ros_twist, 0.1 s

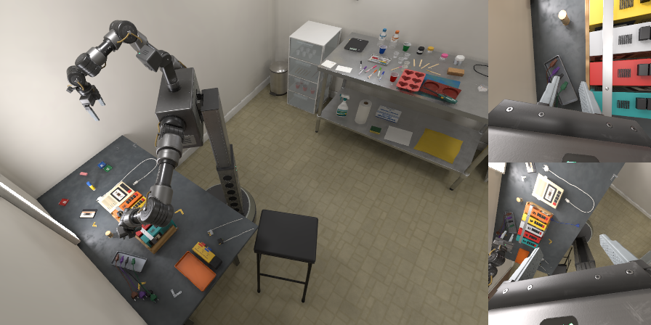R 454 42 657, 0 0 -100, 0 -100 0, 110. L 414 528 193, 46 -7 -89, -79 -50 -37, 38. Base. Camera -288 1184 1511, 2 -62 -78, -99 8 -10

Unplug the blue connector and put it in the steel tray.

right_twist: {linear: {x: 0.000, y: 0.000, z: 0.000}, angular: {x: 0.00, y: 0.00, z: 0.00}}
right_gripper: {position: 0.110}
left_twist: {linear: {x: -0.012, y: -0.172, z: 0.004}, angular: {x: -0.24, y: -0.27, z: 0.65}}
left_gripper: {position: 0.038}
cmd_vel: {linear: {x: 0.000, y: 0.000}, angular: {z: 0.00}}
